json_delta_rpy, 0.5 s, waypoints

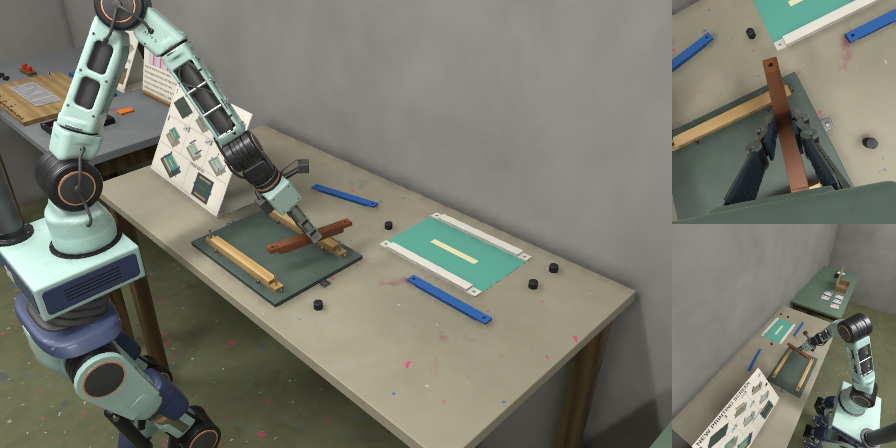R 456 -233 103, 49 -9 -87, -19 -98 0, 23. Base. Camera -310 -1213 879, 56 65 -52, 74 -67 -4

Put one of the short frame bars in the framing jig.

{"arm": {"position": {"x": -26.0, "y": -20.3, "z": -18.1}, "rotation": {"roll": -0.3, "pitch": 0.0, "yaw": 10.2}, "grip": 0.00}, "base": {"forward": 0.0, "left": -0.1, "turn_left": 0.0}}
